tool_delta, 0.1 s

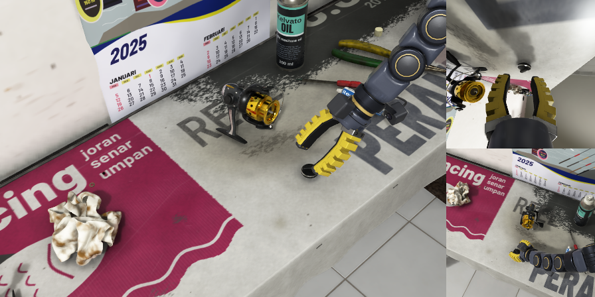R 102 523 490, -63 76 -17, 35 9 -93, 37. Camera 564, -4 72 69, 100 6 0

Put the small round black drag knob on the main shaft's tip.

R497501496497509485498
